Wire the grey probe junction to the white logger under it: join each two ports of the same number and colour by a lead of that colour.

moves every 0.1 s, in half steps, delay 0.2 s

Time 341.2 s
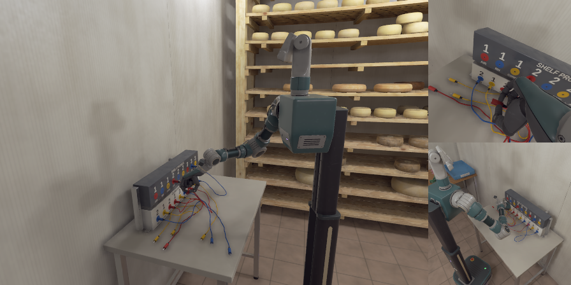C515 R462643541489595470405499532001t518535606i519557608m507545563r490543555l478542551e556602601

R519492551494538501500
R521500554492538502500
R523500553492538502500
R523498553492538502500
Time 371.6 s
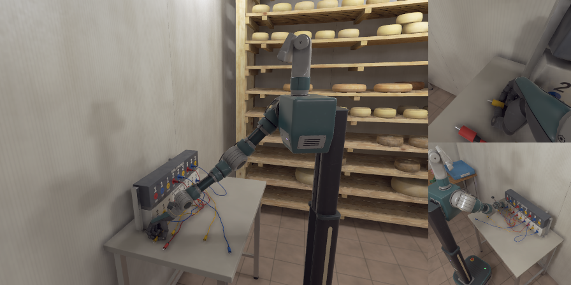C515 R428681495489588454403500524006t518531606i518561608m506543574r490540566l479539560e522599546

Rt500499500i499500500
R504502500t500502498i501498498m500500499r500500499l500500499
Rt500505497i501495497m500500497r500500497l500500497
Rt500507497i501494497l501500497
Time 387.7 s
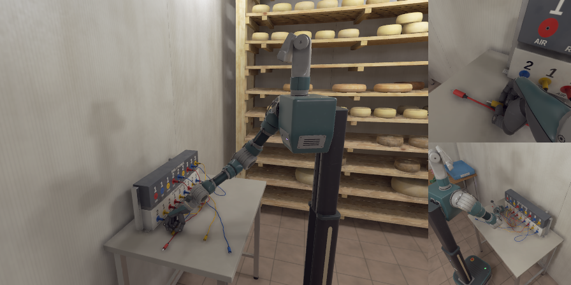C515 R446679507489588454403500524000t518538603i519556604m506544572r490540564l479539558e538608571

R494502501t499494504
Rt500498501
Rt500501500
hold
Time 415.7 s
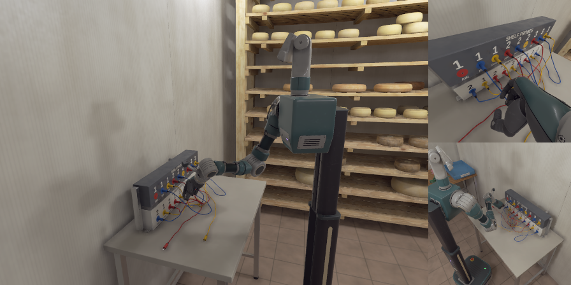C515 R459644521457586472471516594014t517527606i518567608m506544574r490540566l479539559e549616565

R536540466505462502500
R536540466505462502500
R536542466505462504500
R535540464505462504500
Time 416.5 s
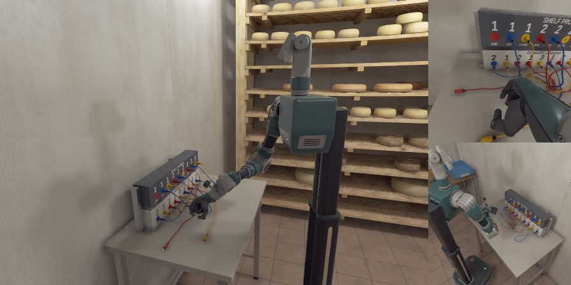C515 R475661507472586458424507565014t517527606i518567608m506544574r490540566l479540559e559616577

R531540468504462503500
R528538472504464503500
R524536477505466504500
R518526482504474503500
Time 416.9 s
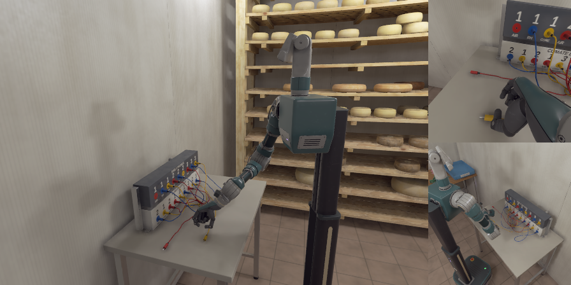C515 R482670500482587455409503542014t517527606i518567608m506544574r490540566l479540559e559615581

R512516487503484501500
R507506492500492500500
Re493496504
R502500499
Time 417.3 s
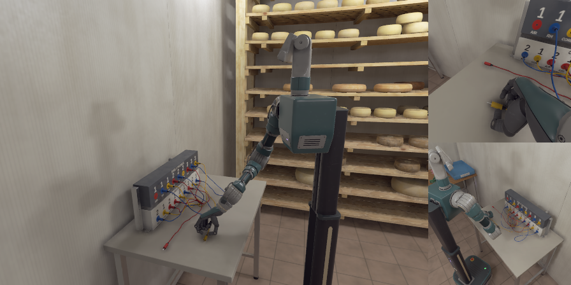C515 R486676496489588454403500524014t517527606i518567608m506544574r490540566l479540559e558614582

hold
hold
hold
R499504498501500502500
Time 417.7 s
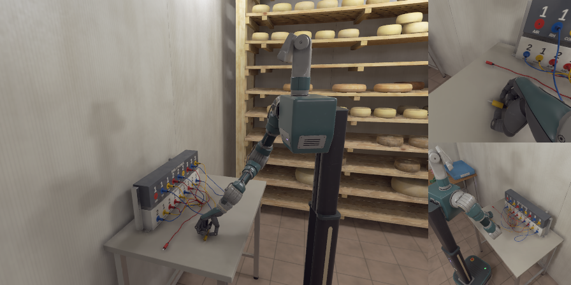C515 R486676496490588454403500523014t517527606i518567608m506544574r490540566l479540559e558613582

R495512498503498501500
R495518498
R495520498
R499520498
R502514499
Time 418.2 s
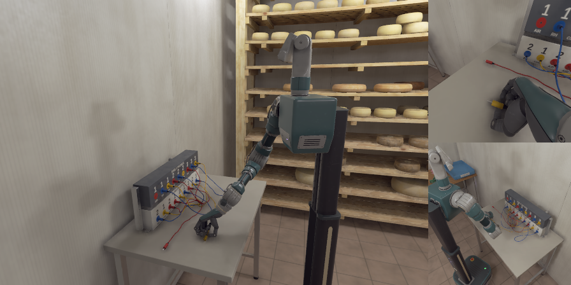C515 R485678496490588455402500522014t517527606i518567608m506544574r490540566l479540559e557614581

R502508499t500505500i500495500
hold
R504504500i500495500
R504504500i500495501
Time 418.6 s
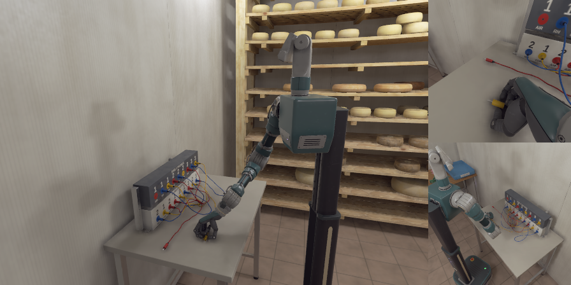C515 R484681496489588454402500522013t517527606i518566608m506544574r490540566l479540559e557614580

R504502500
Rt500502500i501495500
Rt500503500i501495500
Ri500495500
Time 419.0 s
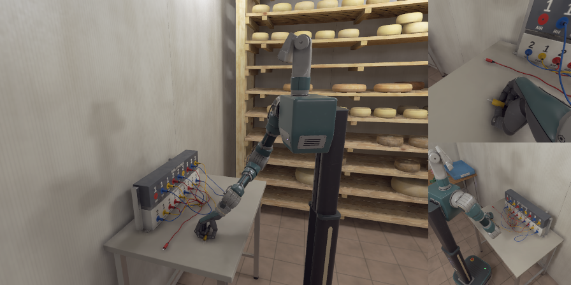C515 R484680496489588454402500522005t517532606i518560608m506544574r490540566l479540559e557614580

Rt500501500i500498499
Rt500504498i500495497m500500498r500500498l500500499
R504502498t501507497i502492496m500500497r500500497l500500497
Rt501508497m500500497
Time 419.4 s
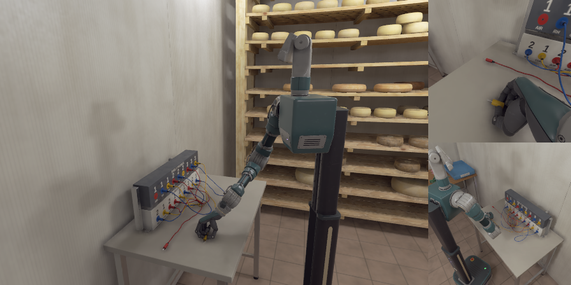C515 R484680496489588454402500522002t517533606i518557608m506544574r490540566l479540559e557614580

Rm500500497r500500497l501500497
Rm500500497r500500497
Rm500500497l500500498
Rm500500497r500500497l500500498
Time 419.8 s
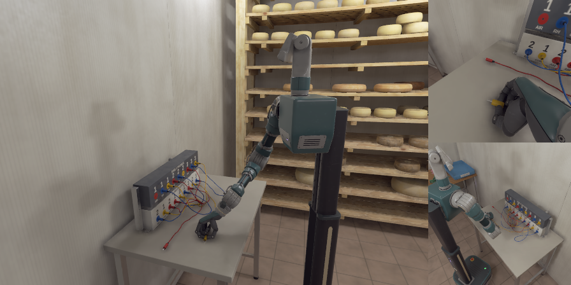C515 R485681496490588454402500522001t518534606i520556608m506544571r490540563l479540557e557614580

hold
R503498501m500500497r500501497l500501498
R503492505
R505480515t500506497m500500497l500501498
R506470526500504500500t500503498i500496497m500501498r499501499
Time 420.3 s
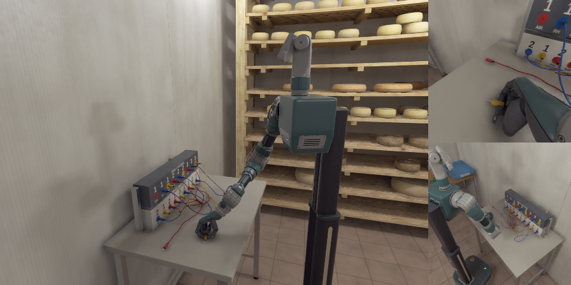C515 R485681496490588454402500522001t518534606i520557608m506544567r491540559l479540554e557614581

R506464538498510501500t500503499i499496498l500501499
R503464550497520499500i500496498m500501500r499502500
R500464561496528497500m500500501l500500501e523488536
R494466568496534497500e524488533
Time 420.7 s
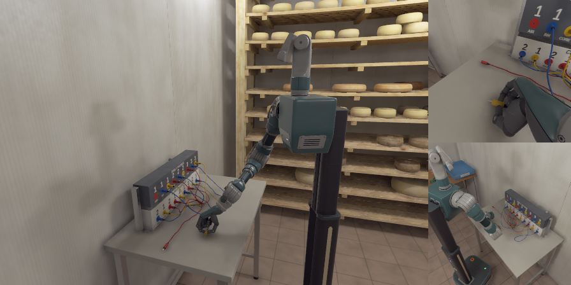C515 R485675501488588454403500525002t517534606i519557608m506544563r490541557l478541552e559612586

R494468572495536498500e526490529
R494470572495538498500t501504498i501495497e526490525
R495470570495538498500e523490522
R494470568496538497500t500503499i500496498
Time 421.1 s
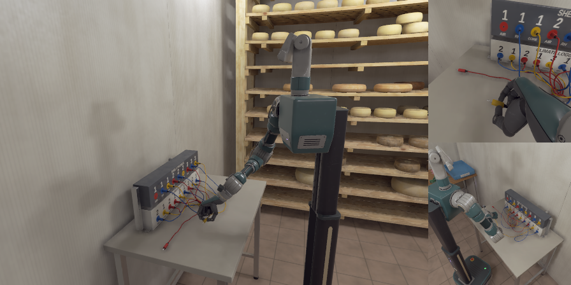C515 R484668516479587455412503547002t517534606i519557608m506544564r490543557l478541552e565610593

R494470568496538497500t500503498
R495468570496538497500
R494468568495538498500
R494470568495538498500t500503499m500500501e509490518
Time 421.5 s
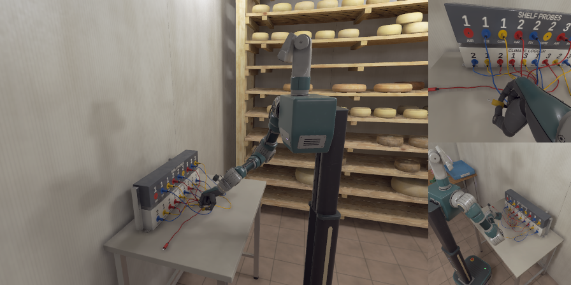C515 R482662531469586459428507569002t517534606i518557608m506544564r490543557l478541552e569609597

R494470568495538498500
R494468568495536496500
R494470568495536496500
R494468568496538497500
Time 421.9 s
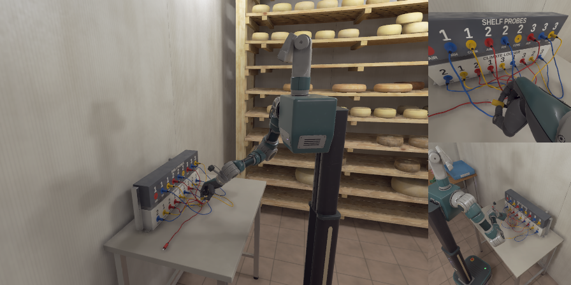C515 R480656547460585465450512586002t517534606i518557608m506544565r490543557l478541552e572607600

R494468568495538498500e498492510
R494468568495538498500i501495497e494492510
R493468569496538497500e492494506
R493468566496538497500i501496498e490496503
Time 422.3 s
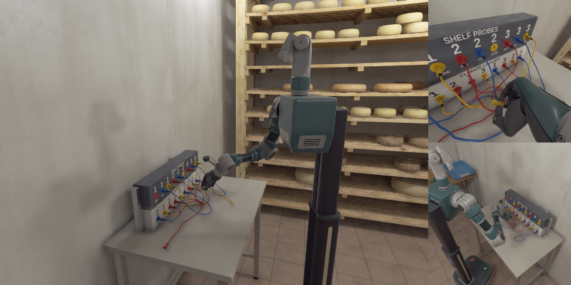C515 R478649562454585473475516595002t517534606i518557608m506544565r490543557l478541552e573606602

R492470567495538498500e487496502
R491472565494538496500e484498499
R483478558495538496500e473502491
R469486545496534497500
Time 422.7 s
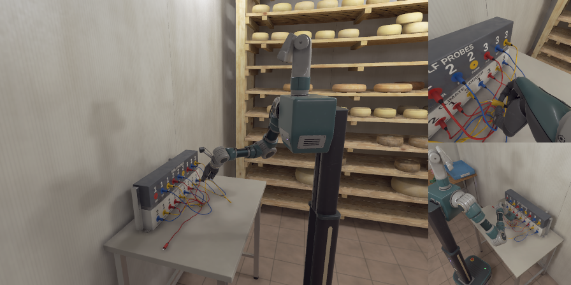C515 R477644575450585482499520598002t517534606i519557608m506544565r490543557l478541552e571605603

R460498532497528499500
R456504520497520499500
R463506515
R473504509500504500500
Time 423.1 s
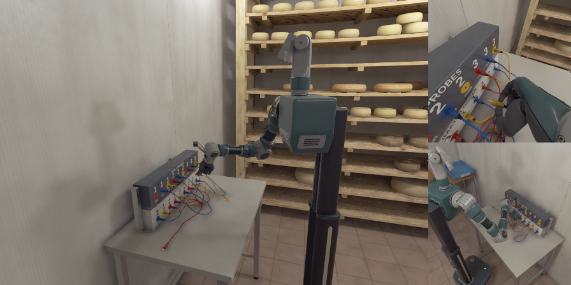C515 R470641588449586493526524594002t517534606i519557608m506544565r490543557l478541552e564606599

R487502505
R496498500
hold
hold
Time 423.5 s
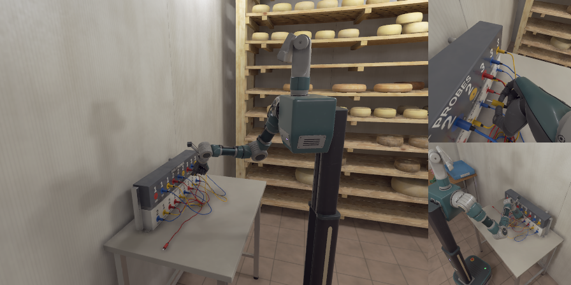C515 R464642590449586495531524592002t517534606i519557608m506544565r490543557l478541552e558606596

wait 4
R493498504499502494500
R485498505496504488500
R479498506495504487500
R480498506495502487500
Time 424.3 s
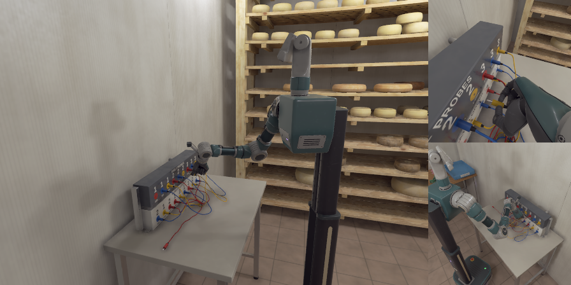C515 R463642591450587495532524592002t517534606i519557608m506544565r490543557l478541552e557606596

R481496507497502490500
R483496506
R487496502499500498500
R491498500
